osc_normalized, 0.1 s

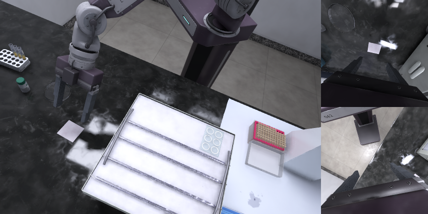R 406 34 1147, 0 0 -100, 0 100 0, 110. L 655 346 972, 37 32 -87, -64 77 1, 84. Camera 633 707 1511, -36 -45 -82, -90 39 18

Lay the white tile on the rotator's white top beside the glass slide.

[0.000, 0.000, 0.000, 0.000, 0.000, 0.000, -1.00, 0.025, -0.005, -0.105, 0.000, 0.000, 0.000, -0.53]
